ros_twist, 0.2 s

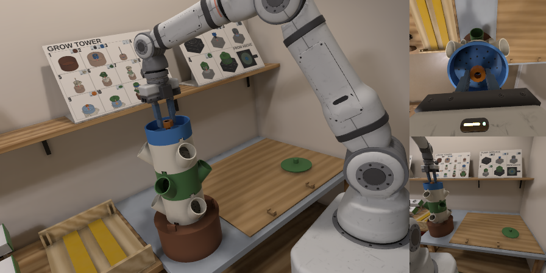R 586 153 452, 0 0 -100, -10 -99 0, 35. Camera -108 612 698, 71 -61 -36, -69 -71 -16

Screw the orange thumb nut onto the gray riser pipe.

twist: {linear: {x: 0.002, y: 0.001, z: -0.027}, angular: {x: 0.00, y: 0.00, z: 0.00}}
gripper: {position: 0.000}
